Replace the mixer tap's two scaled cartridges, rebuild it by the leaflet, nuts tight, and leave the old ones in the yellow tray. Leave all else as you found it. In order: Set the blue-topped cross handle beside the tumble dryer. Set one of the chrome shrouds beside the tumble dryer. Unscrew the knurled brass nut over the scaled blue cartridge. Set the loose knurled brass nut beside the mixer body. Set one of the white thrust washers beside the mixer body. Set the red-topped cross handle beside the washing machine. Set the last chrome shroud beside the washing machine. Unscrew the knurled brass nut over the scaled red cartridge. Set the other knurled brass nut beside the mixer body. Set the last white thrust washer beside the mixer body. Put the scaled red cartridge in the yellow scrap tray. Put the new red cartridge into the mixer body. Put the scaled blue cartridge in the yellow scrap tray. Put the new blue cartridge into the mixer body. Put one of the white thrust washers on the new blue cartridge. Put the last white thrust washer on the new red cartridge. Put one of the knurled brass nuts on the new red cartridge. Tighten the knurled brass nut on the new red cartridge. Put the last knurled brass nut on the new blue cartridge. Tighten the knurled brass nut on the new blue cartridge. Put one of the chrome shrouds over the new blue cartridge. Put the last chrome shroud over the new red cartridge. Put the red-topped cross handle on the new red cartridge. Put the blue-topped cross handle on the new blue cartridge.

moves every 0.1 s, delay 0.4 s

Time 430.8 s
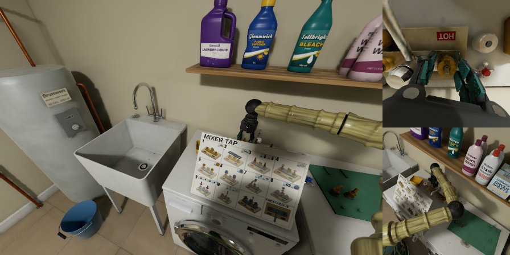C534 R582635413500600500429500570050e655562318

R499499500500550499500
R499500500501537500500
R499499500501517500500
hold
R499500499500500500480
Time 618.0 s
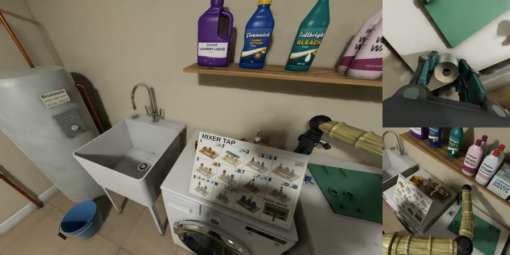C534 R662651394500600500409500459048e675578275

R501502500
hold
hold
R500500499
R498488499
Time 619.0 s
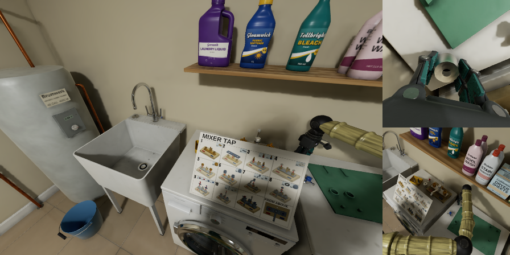C534 R663649394500600500409500459048e676577274

R452472504
R452473504
R452473504
R453474504500500500500
R456478505e494494514
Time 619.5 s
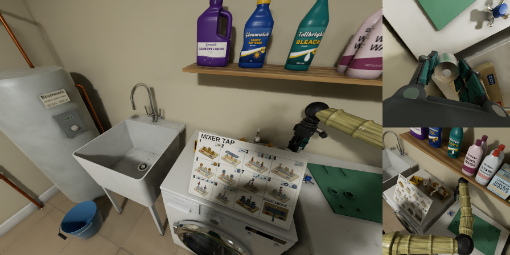C534 R646632395500600500409500459048e672574278

R461484504e494497514
R473503503
R485520502
R497529501
R504529500
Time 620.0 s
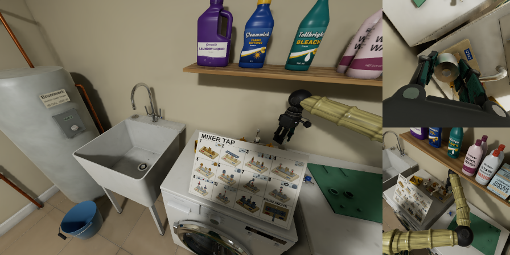C534 R622618398501600501409501459048e669568288

R504519499
hold
hold
hold
hold
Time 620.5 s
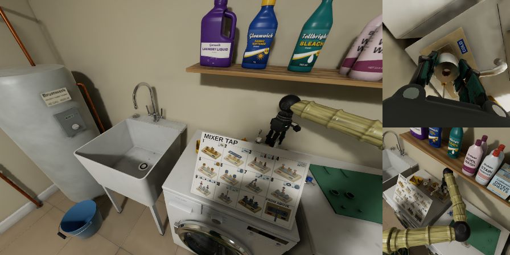C534 R617627399500600500409500460048e671569291

hold
R498499500
hold
R501501500
hold
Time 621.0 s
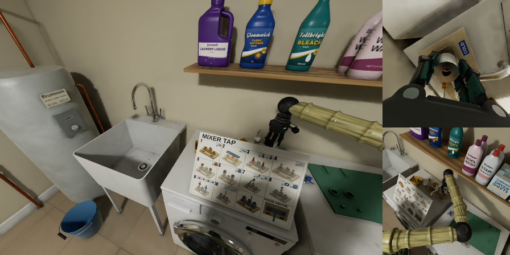C534 R615628399500600500409500459048e669569291

hold
hold
R498499500
R497501500
R497503500
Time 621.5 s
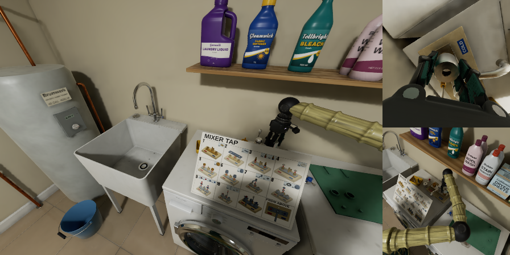C534 R617628399500600500409500459048e672569291

R499504499
R500505499
R501505500
R501507500
R500506500
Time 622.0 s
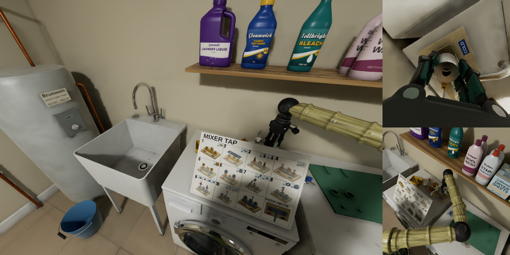C534 R617629399500600500409500459048e671569292

R499504499
R499504499
R500505499
R500505499
R500505499
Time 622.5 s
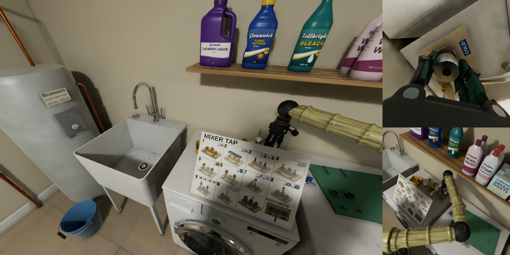C534 R617632399500600500409500459048e672570291

R500505499
R500505499
R500505499
R500505499
R500505499
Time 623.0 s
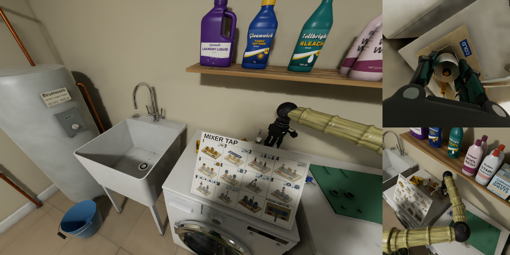C534 R617634399500600500409500459048e672570291

R500505499
R500505499
hold
R500501499
R500501499
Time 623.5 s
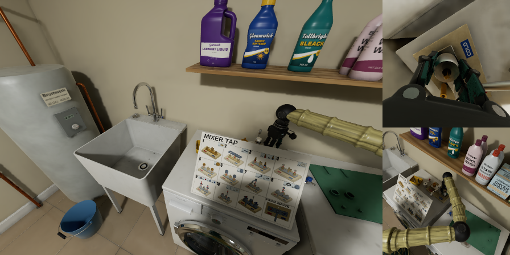C534 R617637399500600500409500459048e672571292

hold
hold
R500501499500500500515
R500500499
hold
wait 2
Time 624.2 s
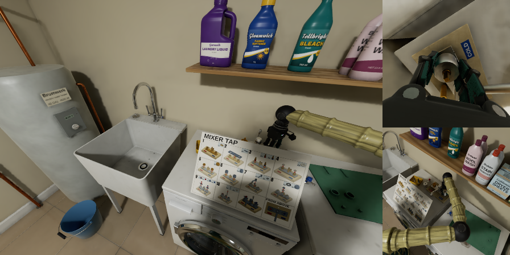C534 R617638399500600500409500459048e672571292

hold
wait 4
R501499500
hold
hold
hold
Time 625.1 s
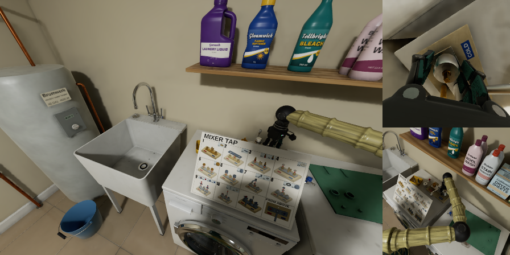C534 R617638399500600500409500459063e672571292

R499487500
R499472499
R498459499500499499500e500495499
R495456499500498499500
R485462499500496500500
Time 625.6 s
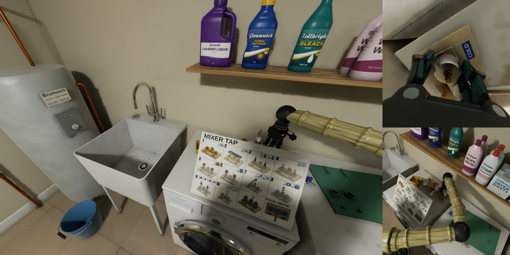C534 R618638399500600500409500459063e672571292

R474472498500493500500
R462484497500488500500
R453492497499485500500
R450498498499484500500e487492523
R450501500500484500500e485496526
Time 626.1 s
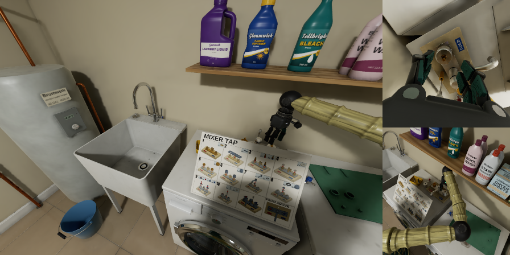C534 R614618399500600501411500455063e671567292

R451506503500484500500
R452509508500484500500
R454515513500483500500
R457518517500483501500e476499533
R459521520500484501500e475502533
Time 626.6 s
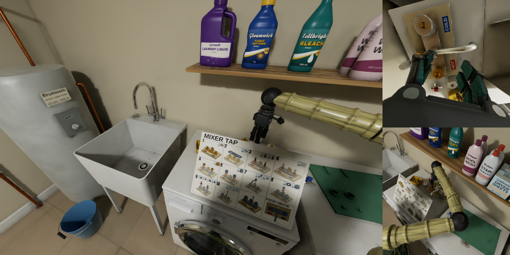C534 R589616398501600500427501432063e665563303

R461523521500485501500e473502533
R465527520500486500500e475507530
R470531517501488500500
R481530511501493501500
R492526505501497501500
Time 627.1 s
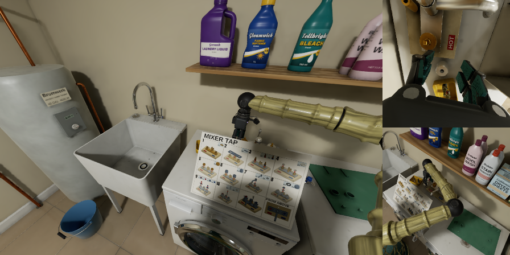C534 R565625406500600500451500413063e652560320

R498515501
hold
hold
hold
hold
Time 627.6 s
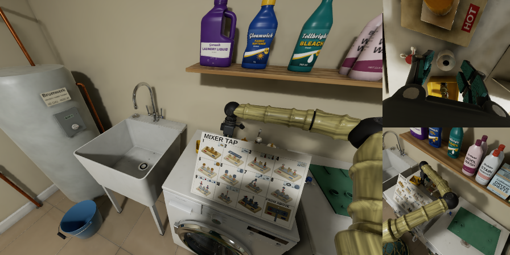C534 R554640412500600500465500407063e642564332

hold
R501500500
hold
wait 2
R499509500
R499518500e498508503
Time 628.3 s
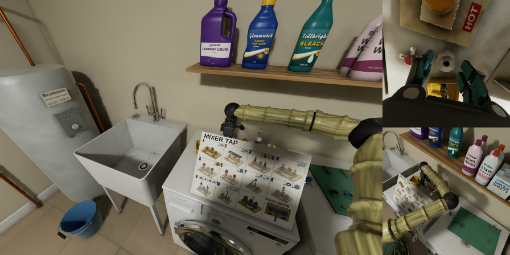C534 R554640413500600500464500407063e643565332

R499523500e499513503
R500522500
R500515499
R499507499
R499501500
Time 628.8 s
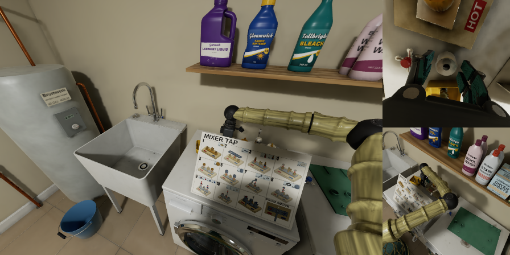C534 R554645413500600500464500407063e642566332

hold
R500500500500500500476
hold
hold
hold
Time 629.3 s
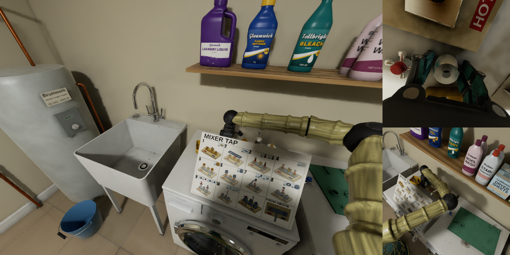C534 R554651413500600500464500407063e642569333

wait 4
R499499499
hold
R499499500
hold
hold
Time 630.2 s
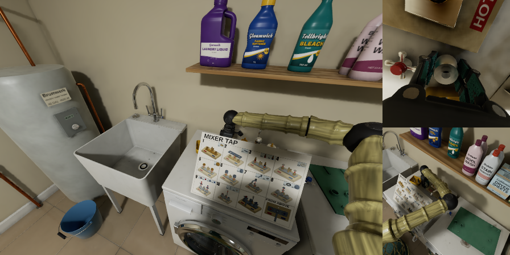C534 R554652413500600500464500407048e642570333

R499486499
R500472499
R505460500500504500500e504487494
R510456500499509500500e507487491
R519456499499515500500e510485487
R527459500500522499500e513487484
R533464499500527499500
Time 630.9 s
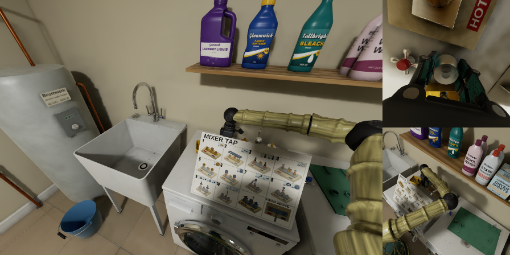C534 R554646412500600501464500407048e642567332

R537470500500530500500
R538477500500531500500
R534485500499528500500e513499484
R524502499499520499500e509505490
R514518500500512499500e506507494
